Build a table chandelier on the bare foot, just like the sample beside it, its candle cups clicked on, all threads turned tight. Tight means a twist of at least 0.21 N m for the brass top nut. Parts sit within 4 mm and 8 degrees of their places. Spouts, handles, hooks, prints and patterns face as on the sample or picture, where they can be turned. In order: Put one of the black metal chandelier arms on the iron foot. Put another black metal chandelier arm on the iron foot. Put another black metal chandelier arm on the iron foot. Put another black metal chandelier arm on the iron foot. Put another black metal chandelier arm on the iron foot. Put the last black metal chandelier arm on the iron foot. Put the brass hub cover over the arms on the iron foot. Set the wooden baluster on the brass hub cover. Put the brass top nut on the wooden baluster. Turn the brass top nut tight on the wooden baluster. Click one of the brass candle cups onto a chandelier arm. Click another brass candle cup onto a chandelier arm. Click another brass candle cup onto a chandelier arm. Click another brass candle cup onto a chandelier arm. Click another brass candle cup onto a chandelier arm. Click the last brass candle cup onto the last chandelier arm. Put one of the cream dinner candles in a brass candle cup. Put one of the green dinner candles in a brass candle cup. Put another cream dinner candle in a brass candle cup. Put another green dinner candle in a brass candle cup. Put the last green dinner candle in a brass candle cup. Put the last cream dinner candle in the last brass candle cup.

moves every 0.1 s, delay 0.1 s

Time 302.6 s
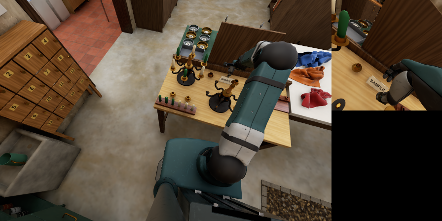C563 R611677420498600499540502592041t515519624i524574625m506575625e578568330

R475523539501493499500
R475526537501494499500
R477529535501494499500
R480532532501495499500
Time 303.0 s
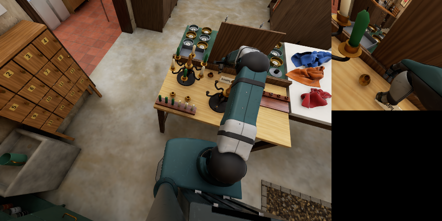C563 R601688436499600499531501595041t515519624i524574625m506575625e574585339

R485534524501496500500
R489532515
R494524508501499500500
R498515503
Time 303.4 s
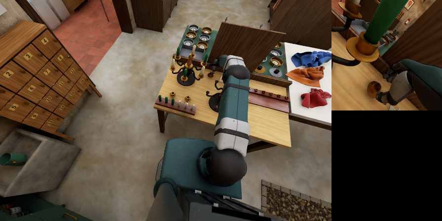C563 R596701444500600499527501596041t515519624i524574625m506575625e572603343

R500507501
hold
hold
hold
hold
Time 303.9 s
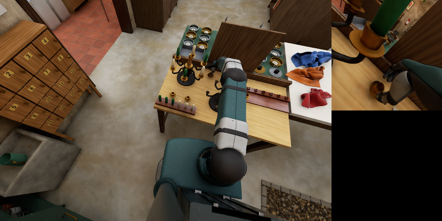C563 R596703444500600500527500596041t515519624i524574625m506575625e572605343

R500506499
R500512499
R500515500
R501513500
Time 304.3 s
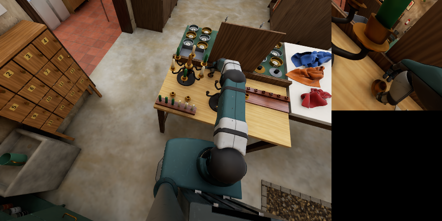C563 R596707444500600500527500596041t515519624i524574625m506575625e572608343

R500508499
R500502500
hold
hold
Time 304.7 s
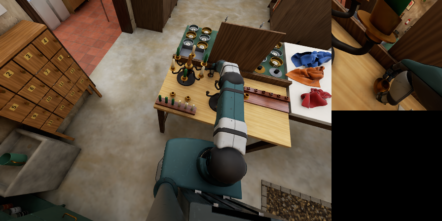C563 R596709444500600500527500596041t515519624i524574625m506575625e572610343

Rt500506500i500495500m500496500
hold
Rt500506500i500495500m500496500
Rt500505500i500495500m500496500
Rt500504500i500495500m500496500
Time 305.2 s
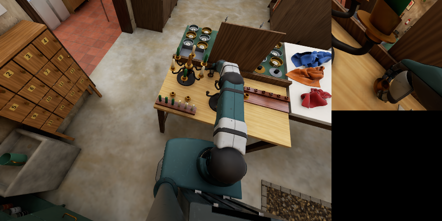C563 R596709444500600500527500596030t515525624i524569625m506570625e572610343

Rt500504500i500495500m500496500
Rt500499500i500499500m500496500
Rm500496501
Rm500495500
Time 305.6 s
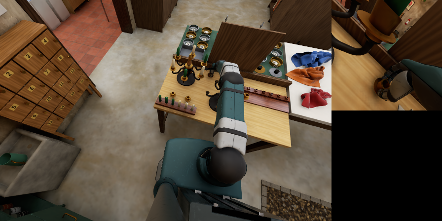C563 R596709444500600500527500596025t515526625i524566626m506566625e572610343

Rt501506499i499496499m500499499
Rt501514497i499493499m500498498
Rt501517496i499493498m500496498
Rt501515496i499493498m500495498
